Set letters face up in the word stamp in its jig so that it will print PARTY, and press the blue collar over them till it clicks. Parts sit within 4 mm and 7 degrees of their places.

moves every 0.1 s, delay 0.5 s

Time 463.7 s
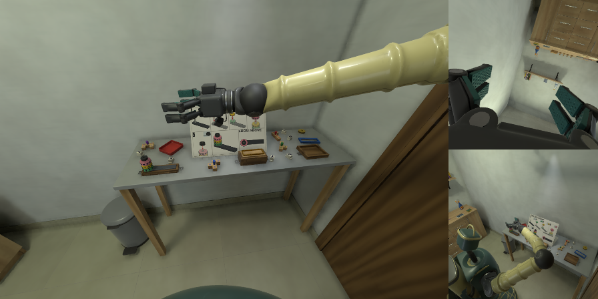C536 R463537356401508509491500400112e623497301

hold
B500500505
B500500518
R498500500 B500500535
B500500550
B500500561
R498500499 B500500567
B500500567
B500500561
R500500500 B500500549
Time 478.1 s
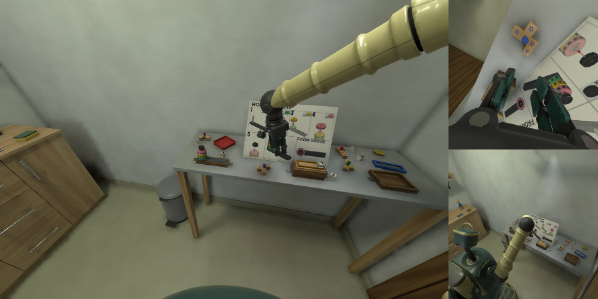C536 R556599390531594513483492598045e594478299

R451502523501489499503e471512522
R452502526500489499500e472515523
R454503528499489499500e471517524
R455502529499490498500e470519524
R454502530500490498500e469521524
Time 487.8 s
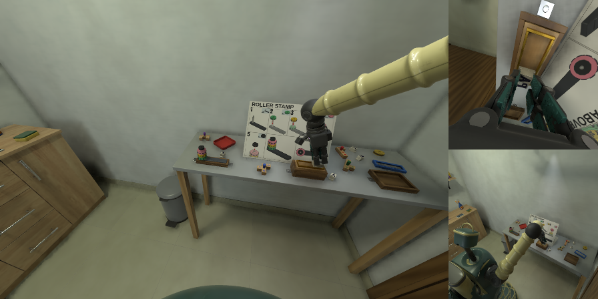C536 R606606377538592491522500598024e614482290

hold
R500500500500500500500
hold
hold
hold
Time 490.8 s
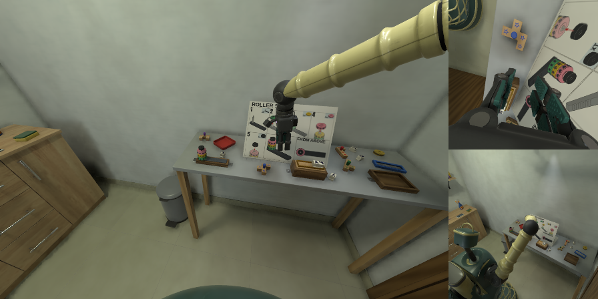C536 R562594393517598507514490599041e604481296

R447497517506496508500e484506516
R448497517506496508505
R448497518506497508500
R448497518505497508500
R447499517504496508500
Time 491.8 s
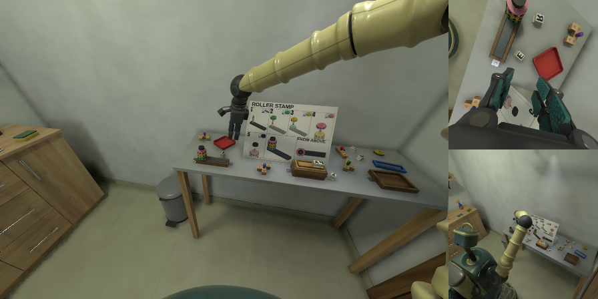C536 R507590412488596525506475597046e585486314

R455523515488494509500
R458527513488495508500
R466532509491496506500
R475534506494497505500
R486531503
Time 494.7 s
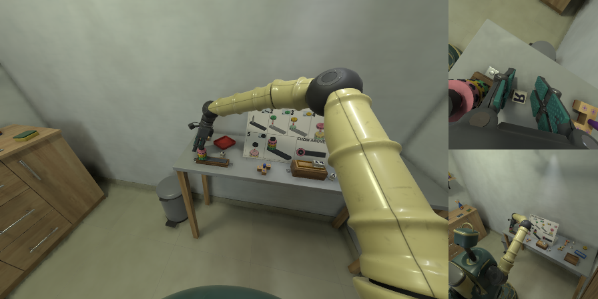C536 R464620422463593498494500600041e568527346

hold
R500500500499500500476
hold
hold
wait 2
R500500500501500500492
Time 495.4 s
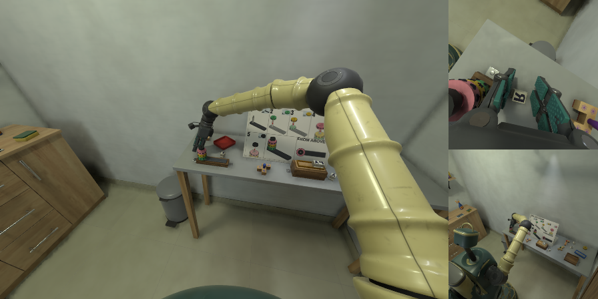C536 R464620422463593498494500600040e568527346

R500493500
R500482500
R500468503
R500457507
R510456505
R527464498499502499500e522483488
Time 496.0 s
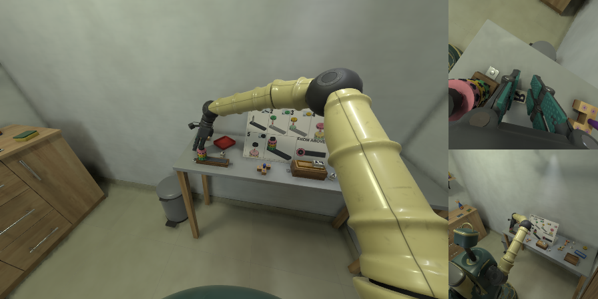C536 R464619422463593498494500600024e568526346

R542478490499503500500
R549490486500503500500
R550497484500503500500
R550498482499503499500
R551498482499502499500
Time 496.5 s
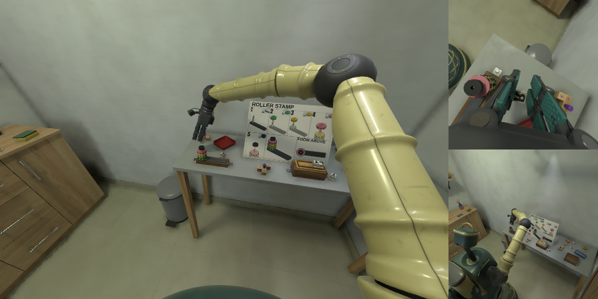C536 R469600424463593498496500600024e572518341

R551499483499502500500e544495478
R551500483499503500500e544497477
R552500482499503499500e542496475
R551499482500503499500e540496474
R550499483500503499500e539497473
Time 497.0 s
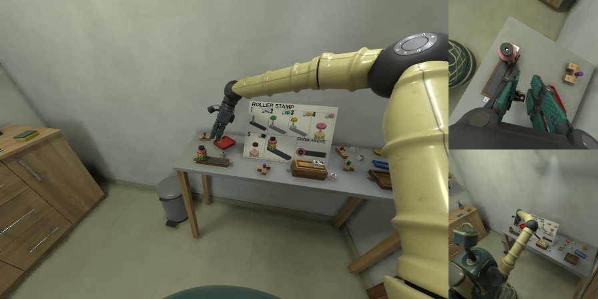C536 R496597415463593501501500600024e595510330

R551499483499503499500e539499471
R551499483499503500500
R551499482500503500500
R551498482500503499500
R550499482499503499500
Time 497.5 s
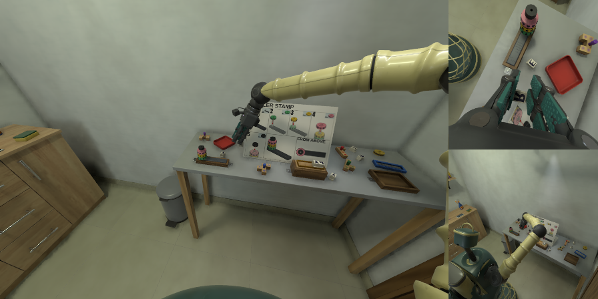C536 R523596405463593503507500600024e618508316

R550499483499503499500e534509469
R551499483
R551499483500503500500
R550499483500503500500
R550498483499503499500
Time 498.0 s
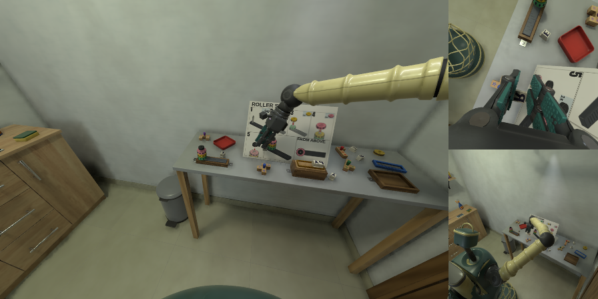C536 R550596395463593505513500599024e638509298

R550501484499503499500e527516467
R547505484499503499500e525519469
R537511488
R522517493
R508515498
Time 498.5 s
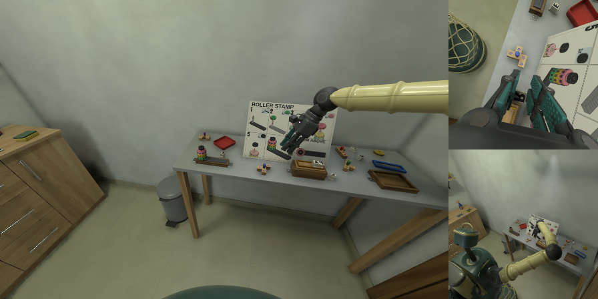C536 R577596386463593507518500598024e655516279

R502508500
hold
hold
hold
hold
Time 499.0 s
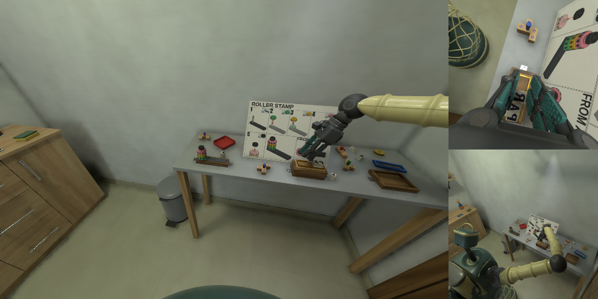C536 R593602380463593507521501598024e664523269

R499499500
hold
R498499500
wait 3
R501500500
R502502499501501500500
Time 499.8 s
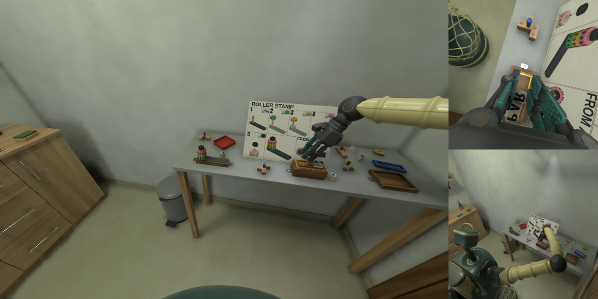C536 R593602380464593507521501598024e664523270

R503503499
R503503498
R502502499
R502502499500500501500
R502503499
R501505499
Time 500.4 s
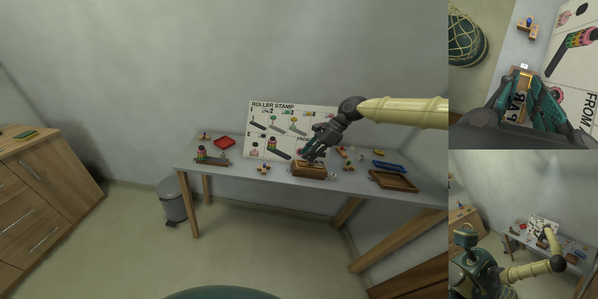C536 R594603380464593508522500598024e664524269

R500505499
R500504499
R501503500
R502504500
hold
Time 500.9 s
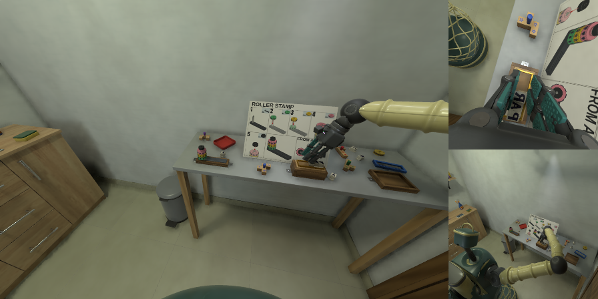C536 R595604379463592508522500598024e665525268

R501502499
hold
R501501500
hold
R500500500500500500500
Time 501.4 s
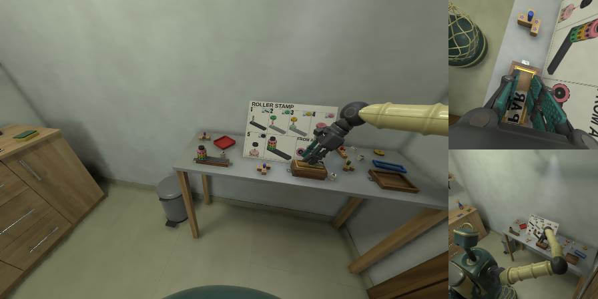C536 R596606379462592508521500598024e666526268

hold
hold
hold
R500500500
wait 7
R499500500500500500515
R499500500500500500511
hold
hold
R500498500
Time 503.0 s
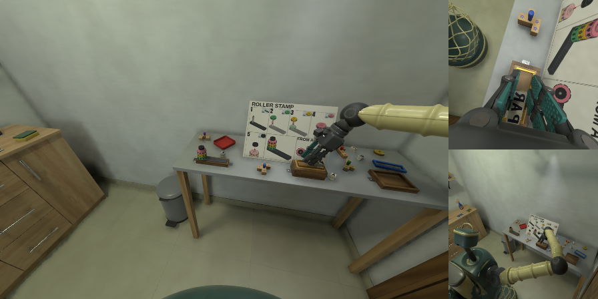C536 R596607379462592508521500598024e666526268

R501489500500500499500
R502479499500502498503
R512476496500511496500
R524479494500521493506
R534488493501528492500e502486471
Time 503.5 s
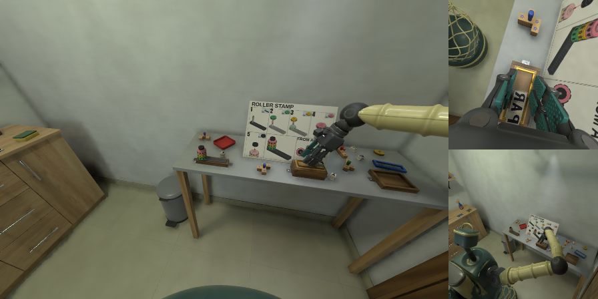C536 R596607379462592508521500598035e666526268

R539497493502532492503e501487470
R543501496503534493500e499486473
R546501500504534493500e496484478
R548501506504533495500e493483486
R550501511504532497500e491484493
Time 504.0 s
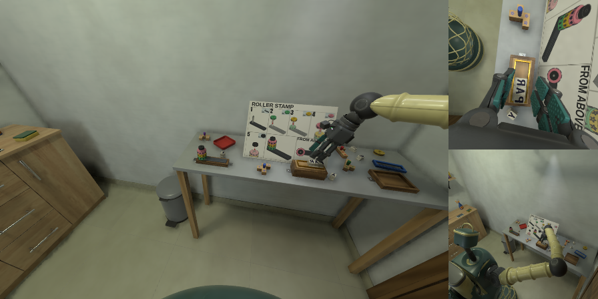C536 R603597378472595516541498591043e665521262

R551501515504531498500e491485500
R550501518504529499503e491487507
R548502522504528500500e489488514
R547502524503528500500e487488520
R546502527503529501500e486489526
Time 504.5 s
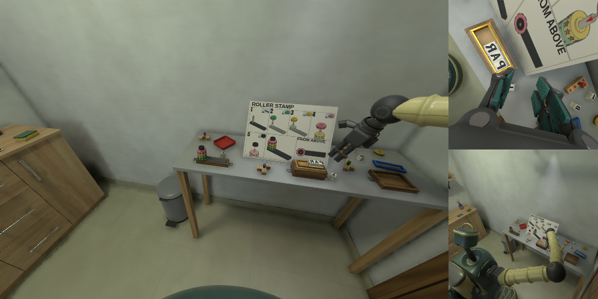C536 R630598378498595532588487545046e664513248

R544501529503530502500e484490532
R543502531503532502500e481492538
R541502533503534503500e479494543
R539501534504535503500e477497547
R537501535504535502500e476502550
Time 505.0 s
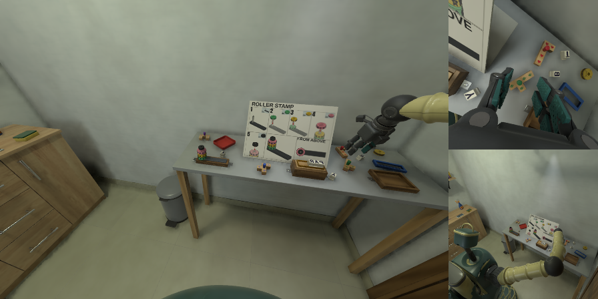C536 R656599390514593534599487493049e658507256

R535504535504534501500e476508552
R532509534504532501500e478514552
R526518529504525500500
R519526524504518499500
R510528517503510499500
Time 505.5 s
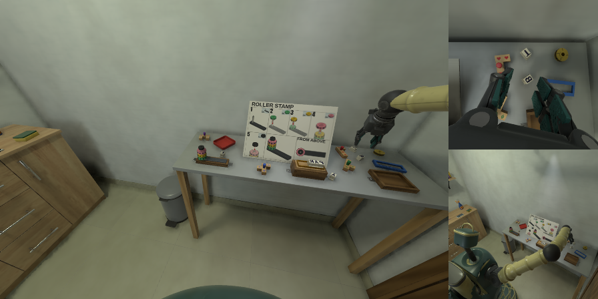C536 R676600405526593527581494441049e650505274

R503523510501504499500
R500513504
hold
R499500500501500500500
hold
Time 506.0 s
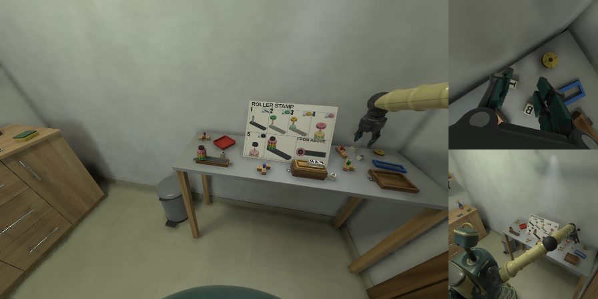C536 R691610420535592517545500411049e640515301

R499500501500500500497
R497504506
R495508511500501501494
R496513509
R499515504e502510505
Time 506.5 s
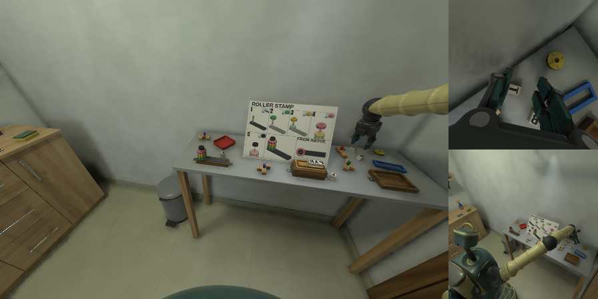C536 R692614421536592517544500410049e640517303

R500510500
hold
hold
hold
R499499500
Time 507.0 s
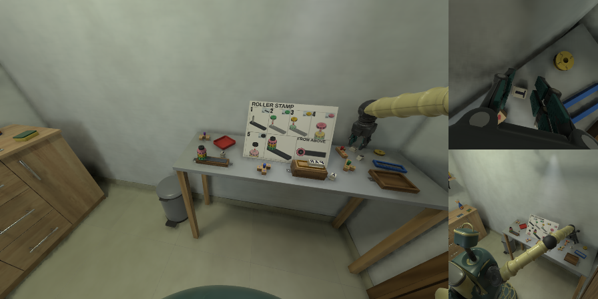C536 R691619425535592517543500410041e639521308

hold
R499499500500500500476
hold
hold
hold
R500494499
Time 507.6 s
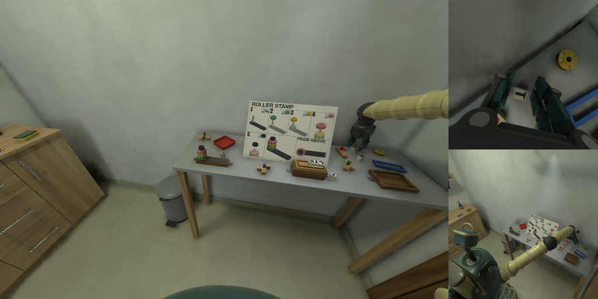C536 R691620425535592517543500410041e639522308

R500483496500500500492
R498469493
R493457489
R486455483499495500500e503472473
R476463475497485500500e510472461
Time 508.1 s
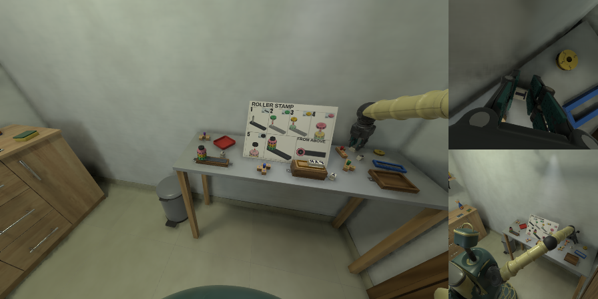C536 R691620425535592517543500410024e639522308

R468475469496476499500e516476453
R463487466496469499500
R461495465496465498500
R460498464496464497500
R458499465497464497500e525502451
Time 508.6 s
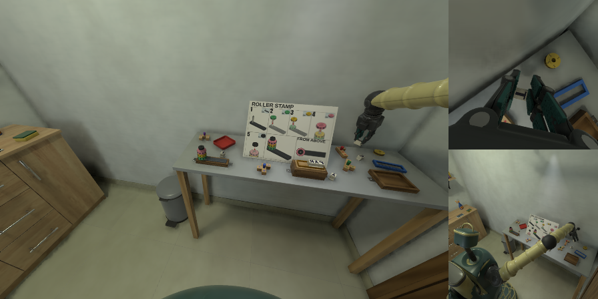C536 R687602419534592519549500413024e641509294

R457499466497465496500e525508454
R456500468498466496500e522511460
R454500471497468497500e518511467
R450499475496469498500e515512477
R448499480495468499500e511512488
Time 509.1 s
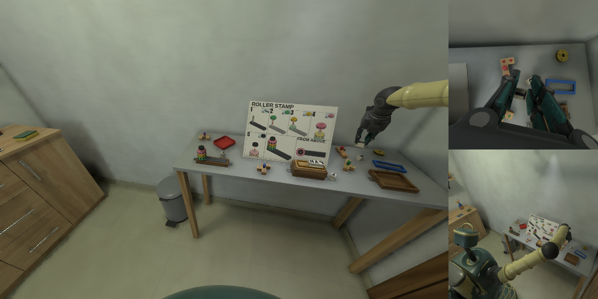C536 R669597403525592530586493450024e649502273

R447500486493468500500e509513499
R445501491492466502500e509516508
R446501493492465503500e508517515
R447500495494464505500e507519518
R448499497495464507500e505518520
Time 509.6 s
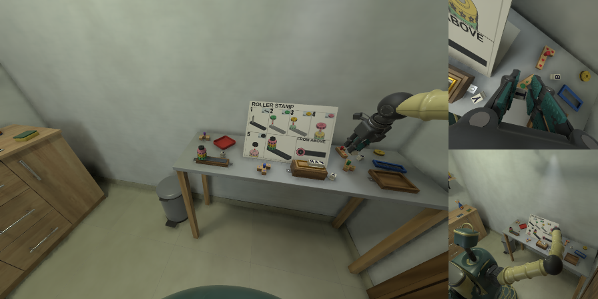C536 R641596386509593537598485514024e660508252

R449500497497464508500e504519523
R450502498499464509500e504520524
R453506497501466510500e503521524
R464512497501474509500e503519519
R482519498501486506500e503516513
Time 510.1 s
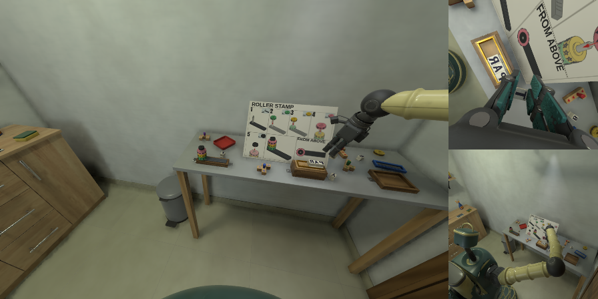C536 R613596382486596524570493571024e663515259

R495518499500495503500e504512506
R499510500
hold
hold
hold
